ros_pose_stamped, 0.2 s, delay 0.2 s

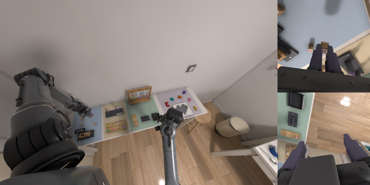R 458 68 300, 0 0 -100, 0 -100 0, 94. L 75 618 84, 11 -11 -99, 96 27 8, 14. Base. Camera 207 54 964, 38 43 -82, 75 -66 0
right_pose: {position: {x: 0.4579, y: 0.0684, z: 0.3000}, orientation: {x: -1.000, y: 0.000, z: 0.000, w: 0.001}}
right_gripper: {position: 0.0940}
left_pose: {position: {x: 0.0748, y: 0.6185, z: 0.0837}, orientation: {x: 0.602, y: 0.794, z: -0.010, w: 0.080}}
left_gripper: {position: 0.0138}
base: {forward: 0.0000, left: 0.0000, turn_left: 0.000}

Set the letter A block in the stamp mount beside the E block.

right_pose: {position: {x: 0.4581, y: 0.0683, z: 0.3001}, orientation: {x: -1.000, y: 0.000, z: 0.000, w: 0.001}}
left_pose: {position: {x: 0.0256, y: 0.5853, z: 0.0835}, orientation: {x: 0.854, y: 0.515, z: -0.048, w: 0.058}}
left_gripper: {position: 0.0000}
base: {forward: 0.0000, left: 0.0001, turn_left: 0.000}
